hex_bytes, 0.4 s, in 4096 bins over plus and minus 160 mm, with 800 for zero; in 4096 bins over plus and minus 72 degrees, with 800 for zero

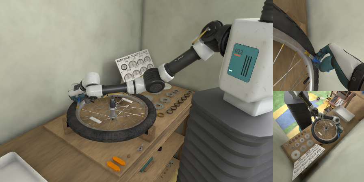R -316 564 987, -3 81 59, -100 0 -6, 8, tips 16 33 124, 24 56 126, 6 57 125, -10 43 56, -22 42 51. Base. Camera 1477, 2 45 89, 100 -4 0

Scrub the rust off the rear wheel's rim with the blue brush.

66778184288D7FC8C2FFF800800800800800800800800800800800800800800800800800800
